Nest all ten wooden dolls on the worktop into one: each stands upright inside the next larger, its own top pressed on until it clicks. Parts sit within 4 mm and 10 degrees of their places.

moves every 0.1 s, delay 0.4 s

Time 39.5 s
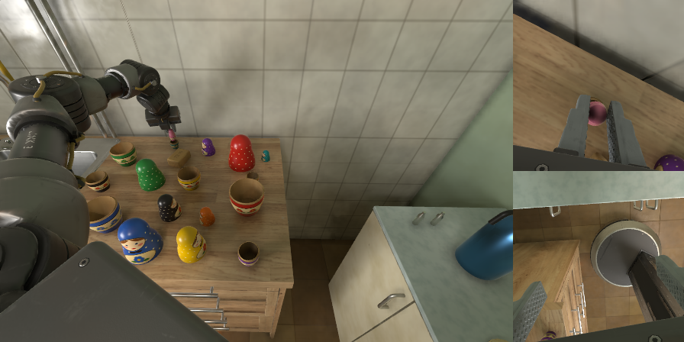C542 R590569265500600500515500401110e627491213 L412621440487586549597500524018e400550350 E531543

hold
L501502500
hold
hold
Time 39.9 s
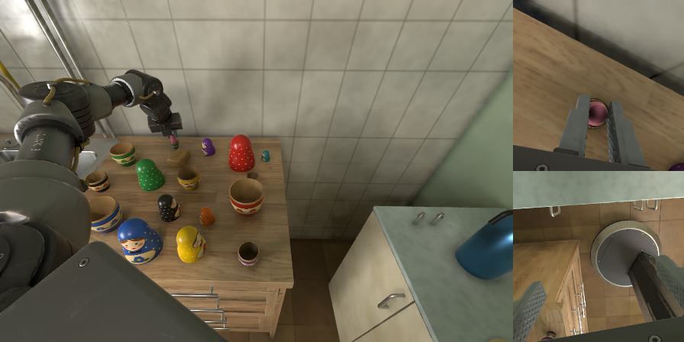C542 R590569265500600500515500401110e627491213 L412629441487586549597501524018e401554351 E531543

hold
hold
hold
hold
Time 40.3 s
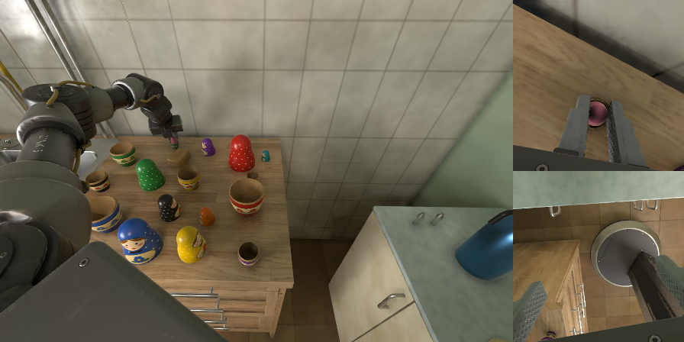C542 R590569265500600500515500401110e627491213 L412630441488587549597500524018e401555351 E531543

hold
L500492499500500500512
L502483499
L514474497501499500500
L527472494
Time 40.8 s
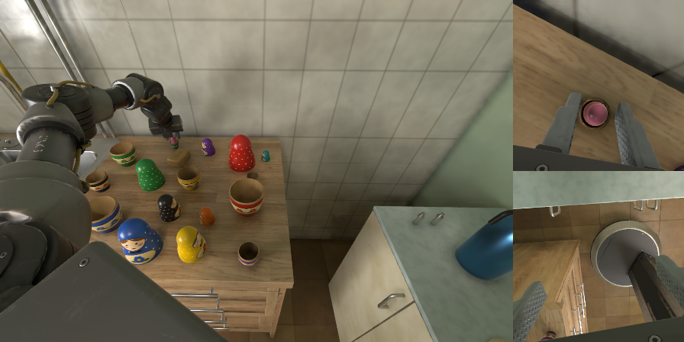C542 R590569265500600500515500401110e627491213 L412630441488587549597500524035e401555351 E531543

L540471492500498501500
L547473491499497501500
L552475490499497500500
L552476490500497500500e528485511
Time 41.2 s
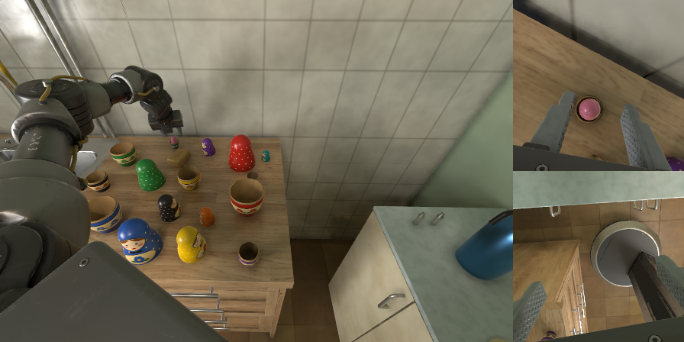C542 R590569265500600500515500401110e627491213 L415624440488586549597499525047e401552350 E531543

L552479489500497500500e532483511
L553480489e536477510
L554482489499498500500e542473509
L555483489499497500500e547470507
